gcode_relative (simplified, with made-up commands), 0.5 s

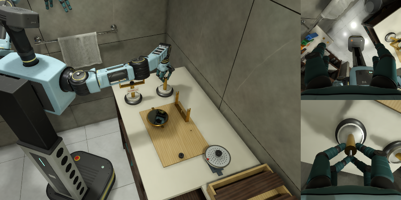R 539 -494 109, 0 -1 -100, -85 52 0, 18, tips 19 -17 130, 19 17 130, -19 3 129, -19 -6 129. L 490 148 514, 0 0 -100, 0 -100 0, 112, tips 19 66 131, 19 -66 131, -19 -66 131, -19 66 131. Base. Camera -524 -781 986, 67 24 -70, 33 -94 -1

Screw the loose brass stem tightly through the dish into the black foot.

T1 G91 G1 X4.7 Y-4.0 Z-2.6 A0.1 B0.0 C-20.6 S2.9
T2 G91 G1 X-0.1 Y0.6 Z-0.3
